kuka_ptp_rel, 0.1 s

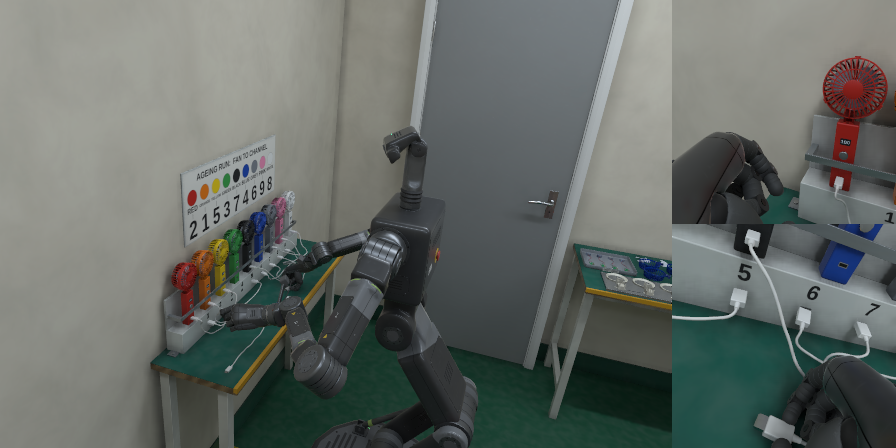R joints 30 48 -58 97 19 -49 80, 482 -238 -5, 8 26 -96, 95 -30 0, 4, tips 18 33 106, 18 60 107, 6 43 70, -10 40 63, -21 40 57. L joints 10 59 -45 129 -25 -64 129, 441 250 161, 67 -33 -66, -67 -66 -34, 12, tips 18 -28 107, 17 -66 108, 6 -44 74, -10 -40 66, -22 -39 60. Torso joints 352. Base. Camera -255 1359 1023, 30 -87 -38, -93 -35 7

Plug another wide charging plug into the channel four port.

R: PTP_REL {A1 0.27, A2 0.46, A3 0.23, A4 0.99, A5 0.54, A6 -0.77, A7 -0.15}
R: GRIP(0.0)
